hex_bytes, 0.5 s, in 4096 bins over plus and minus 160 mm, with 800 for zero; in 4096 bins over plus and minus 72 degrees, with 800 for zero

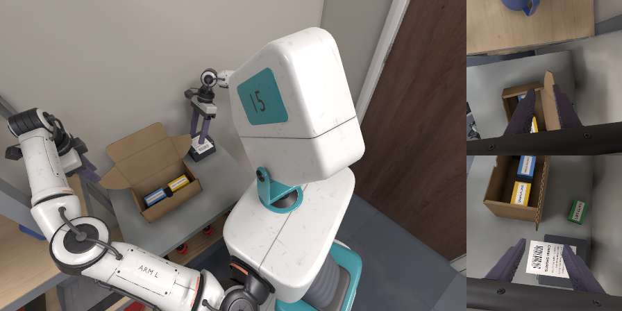R -236 617 704, -38 88 -27, -58 1 82, 70. L -520 496 432, -16 96 23, -55 -28 79, 34. Base. Camera 762, -9 73 68, 99 12 0

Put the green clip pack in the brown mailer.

79E9CE84A7DA84683E526800800800800800800BC7800800800
